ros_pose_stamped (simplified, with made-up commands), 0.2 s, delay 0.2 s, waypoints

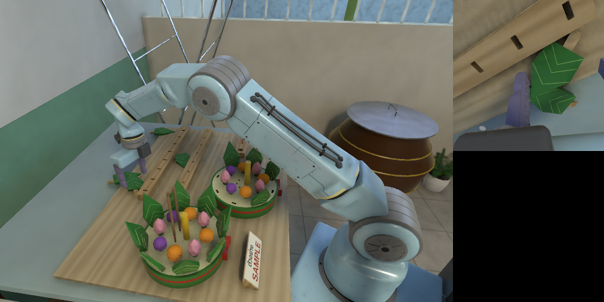R 677 87 58, -11 3 -99, -11 99 5, 66. Base. Camera 121 448 547, 47 -68 -56, -82 -57 1
pose: {position: {x: 0.6772, y: 0.0875, z: 0.0579}, orientation: {x: 0.055, y: -0.997, z: -0.020, w: 0.057}}
gripper: {position: 0.0664}
base: {forward: 0.0000, left: 0.0000, turn_left: 0.000}

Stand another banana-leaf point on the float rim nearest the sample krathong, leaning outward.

pose: {position: {x: 0.6731, y: 0.0880, z: 0.0381}, orientation: {x: 0.043, y: -0.998, z: -0.040, w: 0.016}}
